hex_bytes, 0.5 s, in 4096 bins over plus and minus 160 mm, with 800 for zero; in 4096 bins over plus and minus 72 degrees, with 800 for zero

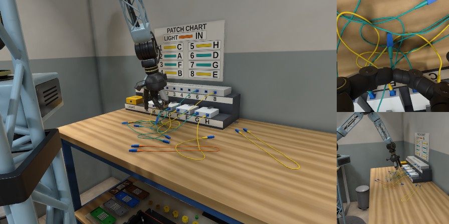R -44 257 959, 17 97 15, -57 -3 82, 0, tips 0 -11 159, 30 95 176, 0 7 162, -30 95 176. Base. Camera 347, -1 28 96, 100 4 0

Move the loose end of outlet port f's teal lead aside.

79A80D7AE80773F80DFFF800800800800800800800800800800800800800800800
